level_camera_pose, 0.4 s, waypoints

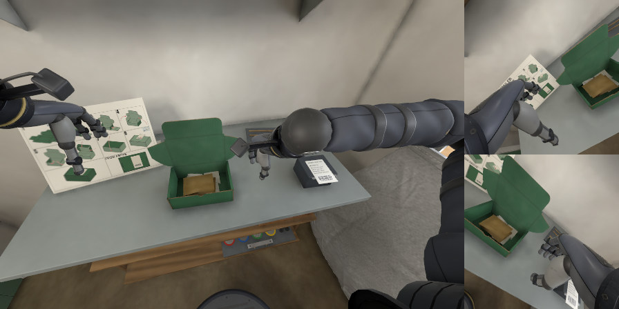R 73 356 308, 0 100 0, -26 0 97, 44, tips 15 17 125, 21 77 125, 4 76 125, -12 77 122, -27 78 109. L -309 251 270, 0 100 0, 16 0 -99, 96, tips 15 12 123, 21 -104 124, 4 -105 125, -14 -97 123, -28 -94 107. Base. Camera 1425, 0 71 71, 100 0 0
R518589327500600500474500597044t500500500i500500500m500500500r500500500l500500500 L423563317500600500516500401096t500500500i500500500m500500500r500500500l500500500 B500500500

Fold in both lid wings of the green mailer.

R517588330491600500478498598044m501500500r499500501 L423563321508600504519502402080t500489501i500515501m500511500r502504499l500504501
